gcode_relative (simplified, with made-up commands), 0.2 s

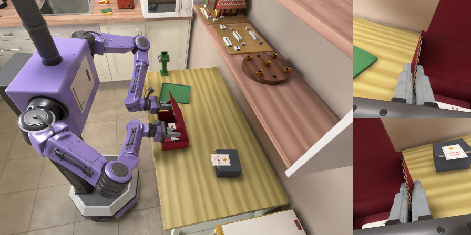R 529 -51 132, 94 14 -30, 14 -99 -3, 8. L 490 135 131, 93 23 -29, 26 -97 4, 8. Base. Camera 473 -637 954, 5 64 -77, 100 -1 6

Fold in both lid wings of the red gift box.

T1 G91 G1 X-6.2 Y-1.2 Z-9.0 A1.3 B-6.9 C0.1 S9.0
T2 G91 G1 X-5.6 Y-1.0 Z-8.5 A1.7 B-6.4 C0.0 S8.6
